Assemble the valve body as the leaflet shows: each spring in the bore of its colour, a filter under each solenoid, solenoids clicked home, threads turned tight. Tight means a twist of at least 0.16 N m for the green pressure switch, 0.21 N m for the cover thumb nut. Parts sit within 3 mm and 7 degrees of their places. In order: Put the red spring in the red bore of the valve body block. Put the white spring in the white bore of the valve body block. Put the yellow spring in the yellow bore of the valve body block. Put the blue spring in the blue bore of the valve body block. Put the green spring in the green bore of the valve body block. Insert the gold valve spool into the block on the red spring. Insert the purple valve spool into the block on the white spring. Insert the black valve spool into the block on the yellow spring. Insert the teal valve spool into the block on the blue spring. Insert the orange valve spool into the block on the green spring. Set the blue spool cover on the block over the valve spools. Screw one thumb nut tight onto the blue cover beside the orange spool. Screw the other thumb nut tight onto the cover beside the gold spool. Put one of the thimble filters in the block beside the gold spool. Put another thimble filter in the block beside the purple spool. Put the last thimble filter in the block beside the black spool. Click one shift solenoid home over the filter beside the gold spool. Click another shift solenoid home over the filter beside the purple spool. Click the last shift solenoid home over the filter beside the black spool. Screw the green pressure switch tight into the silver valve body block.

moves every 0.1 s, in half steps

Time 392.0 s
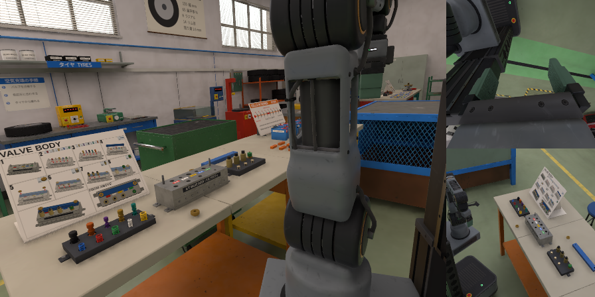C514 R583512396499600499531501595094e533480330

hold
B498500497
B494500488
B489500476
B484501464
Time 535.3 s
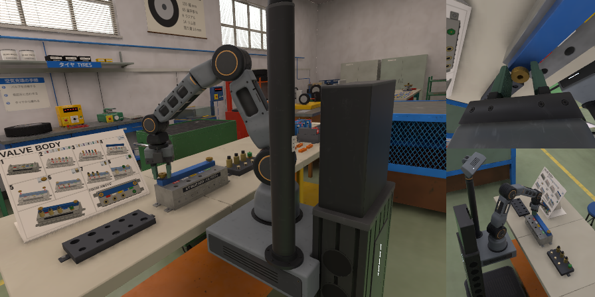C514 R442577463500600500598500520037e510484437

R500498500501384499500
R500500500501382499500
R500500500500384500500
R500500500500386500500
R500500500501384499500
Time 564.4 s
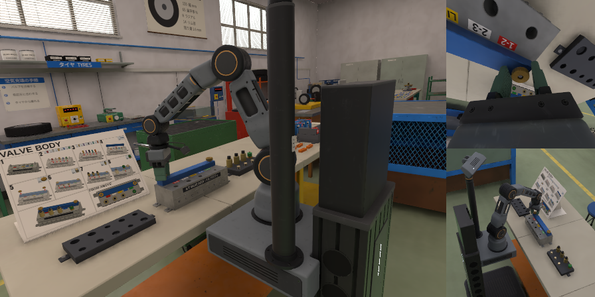C514 R442577463500600500496500400039e510484437

R503458503
R510454509500498500500
R530462527500486500500
R551474545500470500500
R566490559500454500500
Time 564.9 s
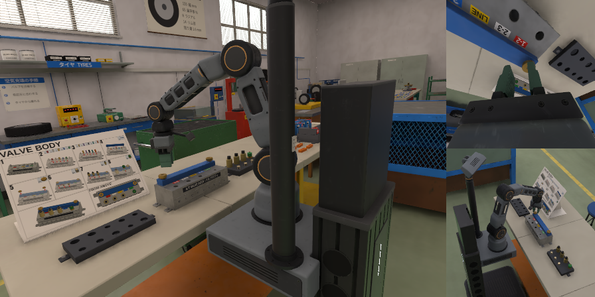C514 R448567469499600500507500400027e518482436

R570500563501444499500
R569506561501438499500
R564506557501438499500
R561506555501438499500
R557506553501438499500
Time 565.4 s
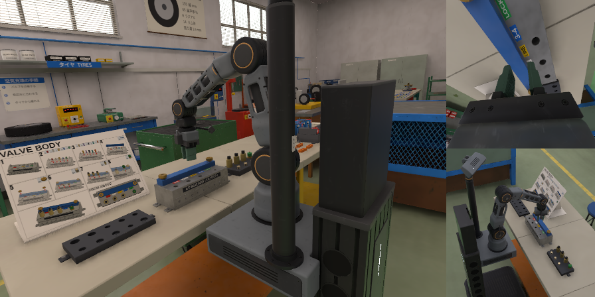C514 R466568485500600499560500420027e525480437

R554506551501438499500
R555506549501436499500
R554506548501436499500
R554506548501438499500
R554506548501438499500
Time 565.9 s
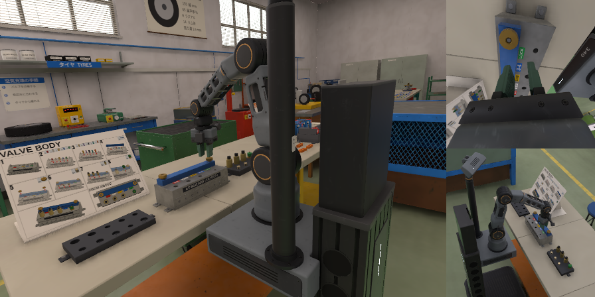C514 R481569499500600499594500467027e528480439

R554506548501438499500
R554508548501438499500
R554510551501438499500
R557512553501438499500
R560514553501438499500
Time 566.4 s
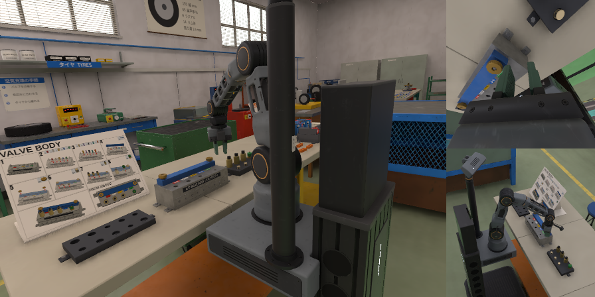C514 R496572512500600500597500525027e529481445

R561520555501438499500
R563528556501438499500
R561544555501442499500
R551552548501452499500
R532550531501472499500
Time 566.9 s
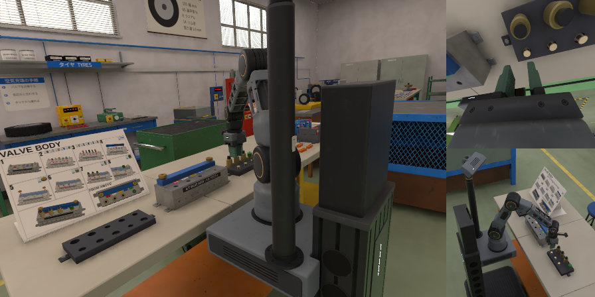C514 R513581527500600500569500572027e530485457

R515540513501490499500
R503522503
hold
hold
R500500500
